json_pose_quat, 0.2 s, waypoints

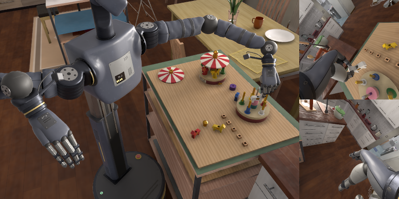R 304 -408 1329, 0 0 -100, 100 0 0, 96, tips 15 -12 123, 21 106 124, 4 106 125, -13 107 122, -28 104 102. L 595 469 1079, 5 4 -100, -57 82 0, 4, tips 15 -32 124, 16 -60 125, 7 -44 63, -10 -42 56, -22 -41 51. Base. Camera 796 -569 1903, -51 54 -67, 76 65 -5
{"right": {"position": [0.304, -0.408, 1.329], "rotation": [0.000, -0.707, -0.707, 0.000], "gripper": 0.096, "thumb": [0.015, -0.012, 0.123], "index": [0.021, 0.106, 0.124], "middle": [0.004, 0.106, 0.125], "ring": [-0.013, 0.107, 0.122], "little": [-0.028, 0.104, 0.102]}, "left": {"position": [0.595, 0.469, 1.079], "rotation": [0.030, -0.299, 0.954, 0.010], "gripper": 0.004, "thumb": [0.015, -0.032, 0.124], "index": [0.016, -0.060, 0.125], "middle": [0.007, -0.044, 0.063], "ring": [-0.010, -0.042, 0.056], "little": [-0.022, -0.041, 0.051]}, "base": [0.000, 0.000, 0.000]}

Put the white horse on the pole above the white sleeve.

{"left": {"position": [0.605, 0.500, 1.081], "rotation": [0.032, -0.377, 0.926, 0.015], "gripper": 0.000, "thumb": [0.016, -0.043, 0.121], "index": [0.018, -0.049, 0.122], "ring": [-0.010, -0.042, 0.057], "little": [-0.021, -0.040, 0.052]}}
